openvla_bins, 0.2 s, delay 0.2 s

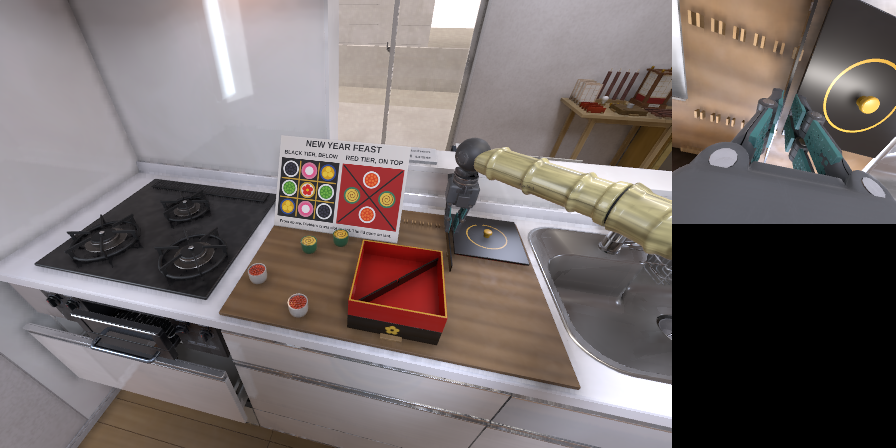R 361 -1 931, 0 79 62, 97 14 -18, 14. Base. Camera 653, 0 -79 -61

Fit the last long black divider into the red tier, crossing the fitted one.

128 136 134 128 128 128 32 128 128 128
